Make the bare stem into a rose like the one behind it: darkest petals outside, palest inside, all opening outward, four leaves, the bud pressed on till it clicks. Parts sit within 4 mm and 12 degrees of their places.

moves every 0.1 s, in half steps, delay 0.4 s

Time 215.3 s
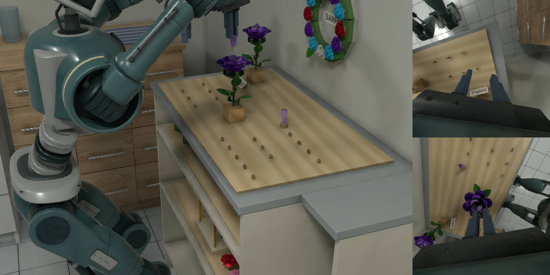C526 R513608624505600503428506431009e491558549 L477632704500600500518500598041e410605720

R500514498
hold
hold
hold
R502512502502502500500
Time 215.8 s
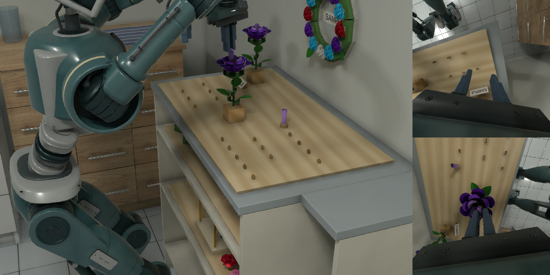C526 R512616625505600503423506436009e492560550 L478632704500600500518500598041e410605720

R502524502502502498500
R500526502
R500520500
R500514500
R500508500
R500504500
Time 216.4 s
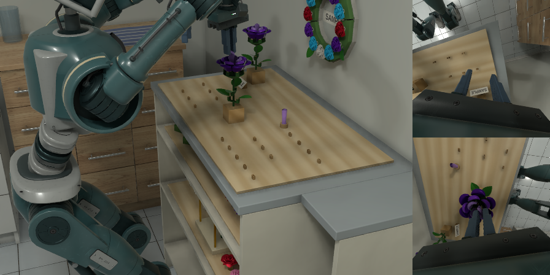C526 R512619625505600504423507437009e493560550 L477632703500600500518500598041e410605720

hold
hold
hold
R500500500500500500510
R500500500500500500508
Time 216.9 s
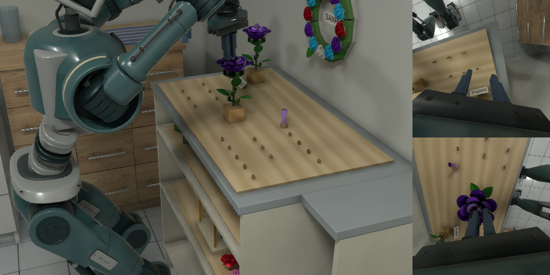C526 R512622625506600504423507437009e494561550 L477632704500600500518500598041e410605720

hold
hold
hold
hold
R500480500
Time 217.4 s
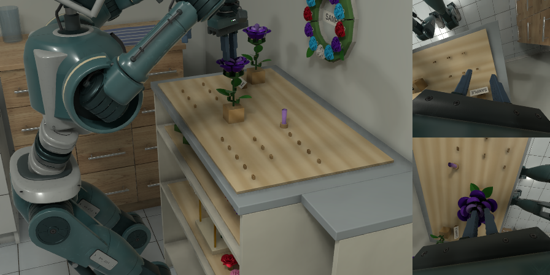C526 R512622625506600504423507437017e494561549 L477632704500600500518500598041e410605720

R502460498500496500510
R523442492498484500500
R551444484498470502500
R582482478498460502500
R598530471498452502500
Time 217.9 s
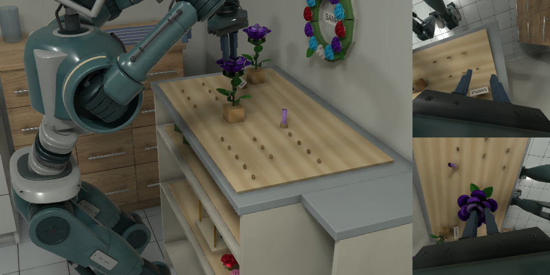C526 R512621625506600504423507437017e494561549 L478632704500600500518500598041e410605720

R601566470496448502500
R592584473496444502500
R580596476496444500500
R570604479498446500500
R555610484498450500500e528558504
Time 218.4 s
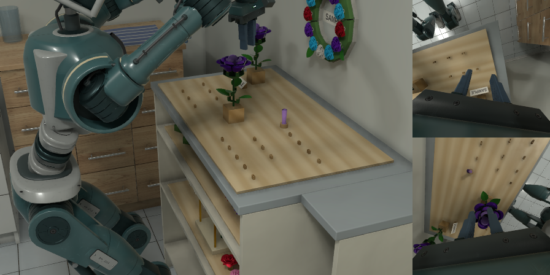C526 R527614620503600504443505418027e498566549 L477632704501600500518500598041e410605720

R541610487498454500500
R525590494498466498500
R512568497498478498500
R504538498498488500500
R502516500
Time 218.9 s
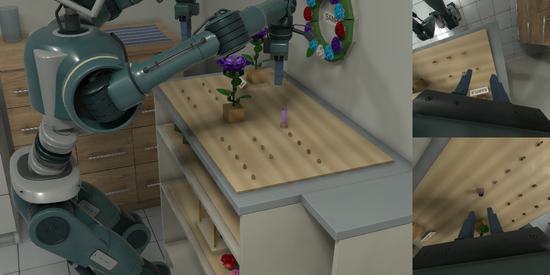C526 R547640614500600501488501401027e508583549 L477632703501600500518500598041e410605720

hold
hold
hold
hold
hold
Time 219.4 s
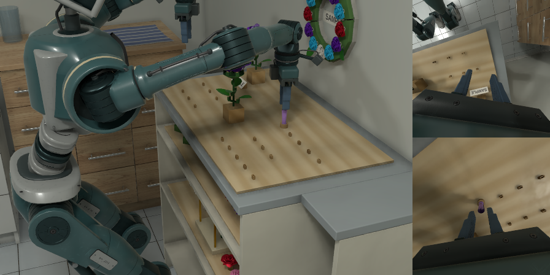C526 R551655613500600500507500400027e511590550 L477632704500600500518500598041e410605720

R498500500
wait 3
R502512498
R502524498498498500500
R502524500
R500512502500500500500
R500504500
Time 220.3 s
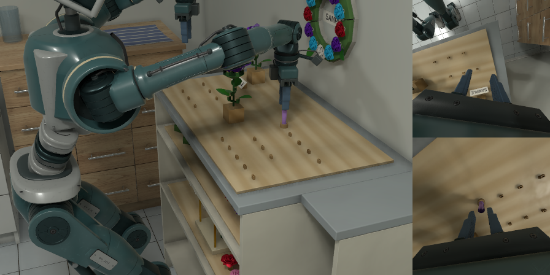C526 R551655613500600500507500400027e511590550 L477632703500600500518500598041e410605720

hold
hold
R500500500500500500483
hold
hold
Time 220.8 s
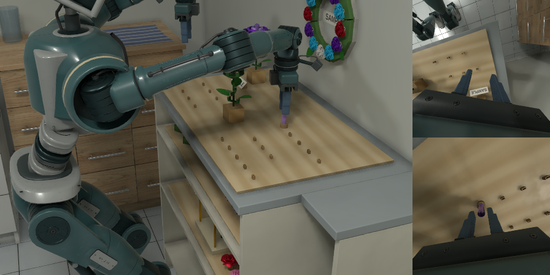C526 R551659613500600499507499400027e511592551 L477632704500600500518500598041e410605720

hold
hold
hold
hold
hold
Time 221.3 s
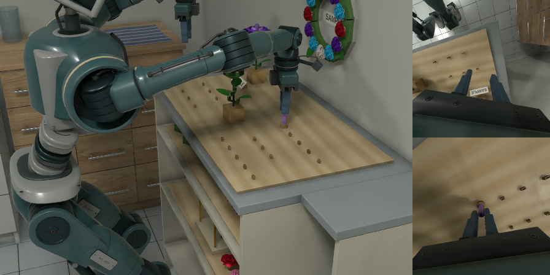C526 R551659613500600499507499400015e511592551 L477632704500600500518500598041e410605720

R500494500
R500488500
R500484500
R500478500
R500464500
R500450500500496500500
R498434502500476500500
R494422502500450500500
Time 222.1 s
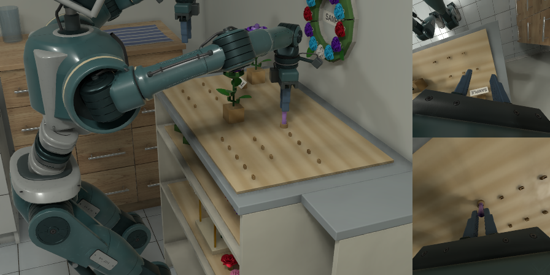C526 R551657613500600499507499400014e511591550 L477632704500600500518500598041e410605720

R488410503500422498500
R481404507500402498500
R475406510500392498500
R471414512498388500500e483468513
R467420514498390500500e483470515
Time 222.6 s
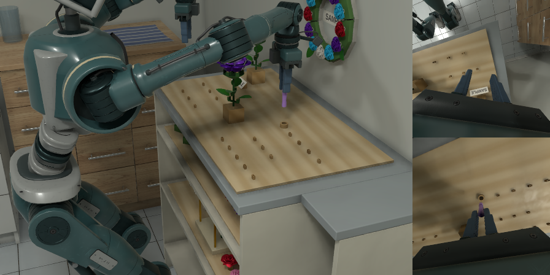C526 R550641613500600499532499405014e509586551 L477632704500600500518500598041e410605720

R463424515500388500500e483474515
R459430517500388500500e483478515
R455434517500388500500e485478517
R450436518500390500500e483478519
R444440522498390500500
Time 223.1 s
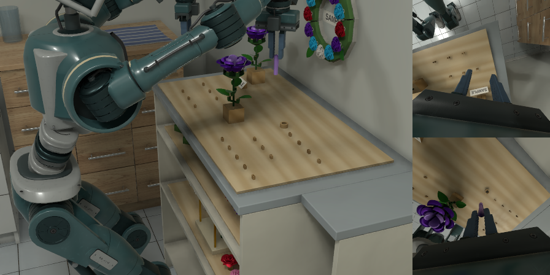C526 R543617616501600500596499473014e505578553 L477632703500600500518500598041e410605720

R436448525498390500500e476474520
R428464529498390500500e477474514
R428502527500392500500e494490502
R438542523498400502500e510512495
R463560515500424502500
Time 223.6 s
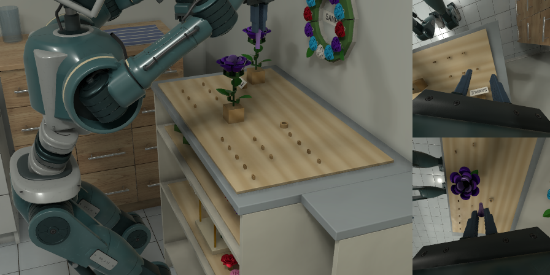C526 R530600621500600500575500567014e501572557 L477632703500600500518500598041e410605720

R483560507500450502500
R496552502500474500500
R500544500
R502528500
R502512500
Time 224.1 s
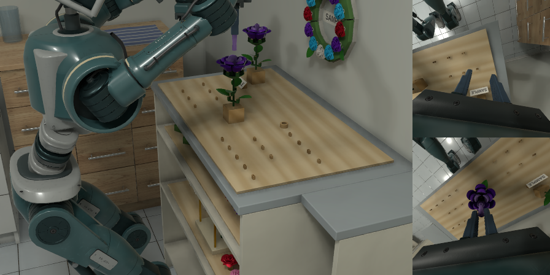C526 R515606627500600499500501600014e500571557 L477632704500600500518500598041e410605720

R500502500
hold
R500500500500500500504
hold
hold
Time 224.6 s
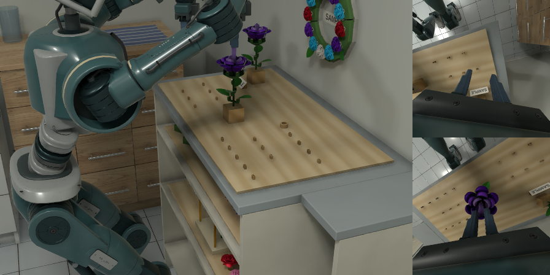C526 R515614627500600499493501600015e503576556 L477632704500600500518500598041e410605720

hold
R498512500
R498524502
R500526502
R500520500
R500514500
R500508500
hold
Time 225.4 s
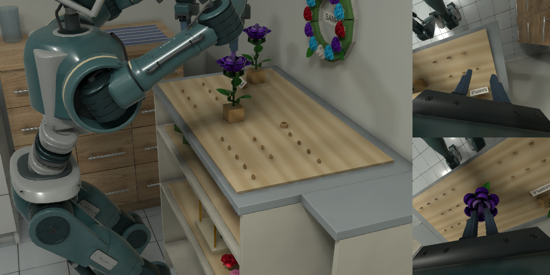C526 R515617627500600499493501600016e504577555 L477632703500600500518500598041e410605720

hold
R500500500
hold
R500502500
R500506500
R500512500
R500514500
R500514500
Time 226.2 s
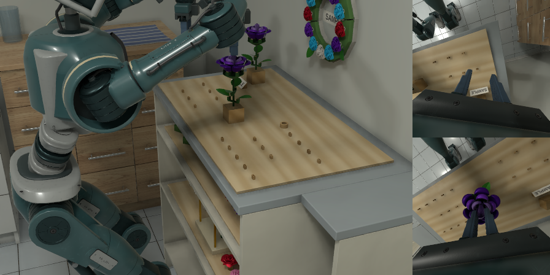C526 R515620627500600499493501600016e505578555 L477632704500600500518500598041e410605720

R500514500
R502520500500500500500
R502520500 L500502500500500502500
hold
hold
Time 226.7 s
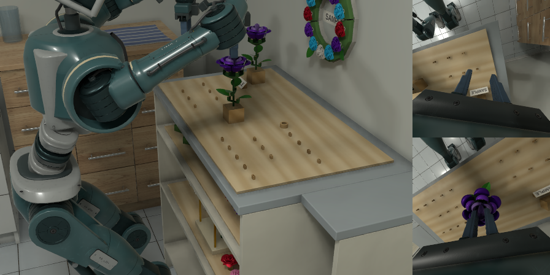C526 R515622627500600499493501600016e505579555 L477632703501600500518500598041e410605720

hold
R502510498
R502500498498500500510
R502498500500500500505
R500498500500500500500 L502498500
hold
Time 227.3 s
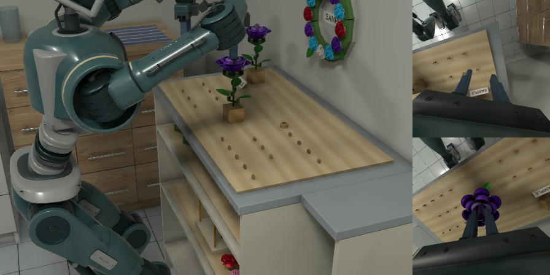C526 R515622627500600500493500600016e506579554 L477632703500600500518500598041e410605720

hold
hold
R500482500
R500464494500500500539
R500446472
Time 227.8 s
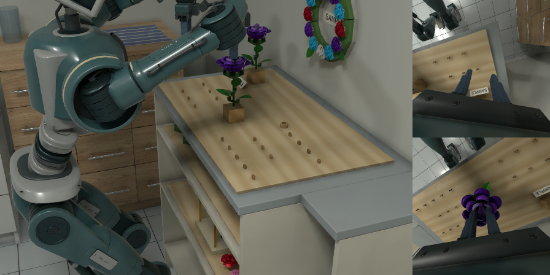C526 R515622627500600499493501600021e506579554 L478632703500600500518500598041e410605720

R502442444
R505448412e498476422
R504460392e496480399
R503472382e487480387
R503480380e483490386
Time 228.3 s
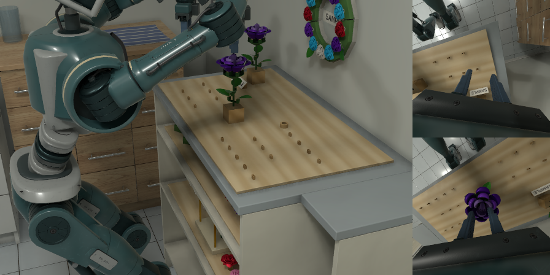C526 R515615625500600499493501600034e505577553 L478632704500600500518500598041e410605720

R503486380500500500500e484504390
R505492384e478508396
R503496404e472504416
R502498428e477506438
R501500460
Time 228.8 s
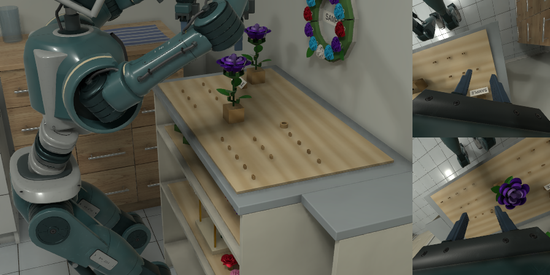C526 R516605598500600500493500600060e502572527 L478632703500600500518500598041e410605720

R501500484
R500500496
hold
hold
hold
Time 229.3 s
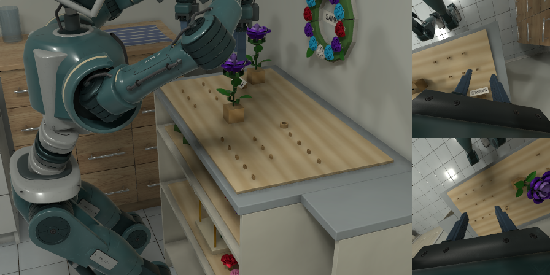C526 R516604576500600500493500600060e497574508 L477632703500600500518500598041e410605720

hold
hold
hold
hold
hold
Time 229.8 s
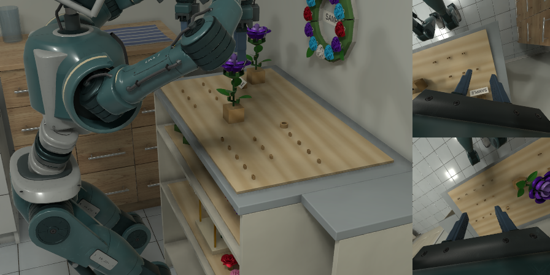C526 R516604575500600500493500600060e497574507 L478632703500600500518500598041e410605720

hold
hold
hold
hold
hold
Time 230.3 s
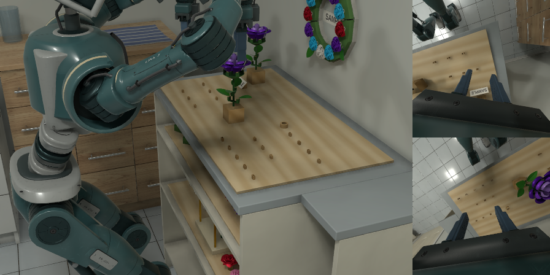C526 R516604575500600500493500600060e497574507 L478632703500600500518500598041e410605720

done
